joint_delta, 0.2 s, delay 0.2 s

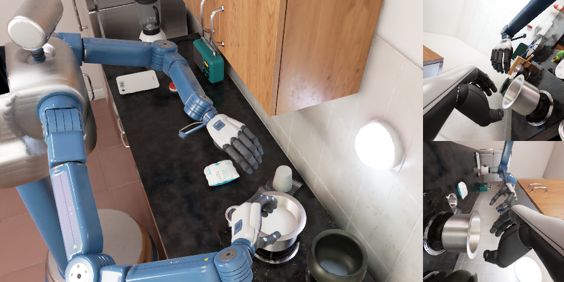R joints -13 62 45 85 -56 82 60, 590 -732 324, 82 14 -56, 0 97 24, 53, tips 21 29 177, 30 104 178, 6 104 178, -18 105 173, -39 108 155. L joints 76 -4 -84 91 25 -29 29, 621 -488 327, 44 -55 -71, 5 80 -60, 53, tips 21 -30 177, 30 -104 178, 5 -104 178, -18 -105 173, -39 -108 155. Torso joints 444. Camera 182 -1382 1406, 24 68 -70, 93 -36 -3

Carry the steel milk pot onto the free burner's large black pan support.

R437450611613489521578507t500496500i500503500m500503500r500503500l500503500 L511566515628508435522507t500504500i500497500m500497500r500497500l500497500
